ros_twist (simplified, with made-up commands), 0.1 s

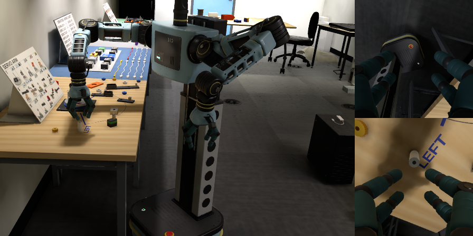R 480 -101 83, 0 8 -100, -100 -1 0, 30, tips 19 -23 131, 19 23 131, -19 23 131, -19 -23 131. L 280 438 136, -6 -17 -98, 94 -34 0, 54, tips 19 35 131, 19 -35 131, -19 -35 131, -19 35 131. Base. Camera 1052 1287 674, -58 -73 -37, -80 60 6

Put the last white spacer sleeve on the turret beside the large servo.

right_twist: {linear: {x: -0.001, y: -0.005, z: -0.071}, angular: {x: 0.00, y: 0.00, z: 0.00}}
right_gripper: {position: 0.030}
right_thumb: {thumb_x: 0.000, thumb_y: 0.000, thumb_z: 0.000}
right_index: {index_x: 0.000, index_y: 0.000, index_z: 0.000}
right_middle: {middle_x: 0.000, middle_y: 0.000, middle_z: 0.000}
right_ring: {ring_x: 0.000, ring_y: 0.000, ring_z: 0.000}
left_twist: {linear: {x: 0.000, y: 0.000, z: 0.000}, angular: {x: 0.00, y: 0.00, z: 0.00}}
left_gripper: {position: 0.054}
left_thumb: {thumb_x: 0.000, thumb_y: 0.000, thumb_z: 0.000}
left_index: {index_x: 0.000, index_y: 0.000, index_z: 0.000}
left_middle: {middle_x: 0.000, middle_y: 0.000, middle_z: 0.000}
left_ring: {ring_x: 0.000, ring_y: 0.000, ring_z: 0.000}
cmd_vel: {linear: {x: 0.000, y: 0.000}, angular: {z: 0.00}}
